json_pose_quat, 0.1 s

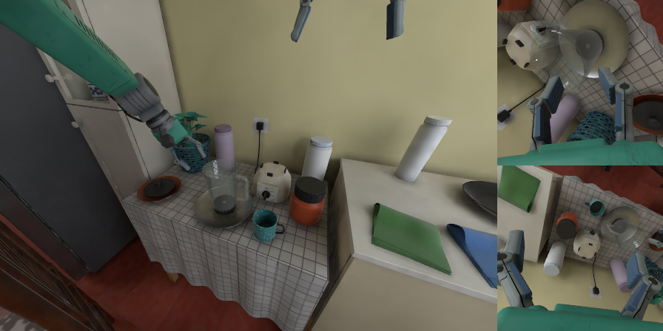R 473 -33 1286, 0 0 -100, 0 100 0, 116. L 526 302 998, 27 -35 -90, -69 58 -43, 48. Camera 130 24 1255, 83 21 -52, 25 -97 0
{"right": {"position": [0.473, -0.033, 1.286], "rotation": [0.001, 0.000, -1.000, 0.001], "gripper": 0.116}, "left": {"position": [0.526, 0.302, 0.998], "rotation": [0.052, -0.399, 0.889, -0.221], "gripper": 0.048}}

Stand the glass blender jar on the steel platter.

{"right": {"rotation": [0.000, 0.000, -1.000, 0.001]}, "left": {"position": [0.516, 0.312, 1.030], "rotation": [0.049, -0.399, 0.889, -0.218], "gripper": 0.076}}
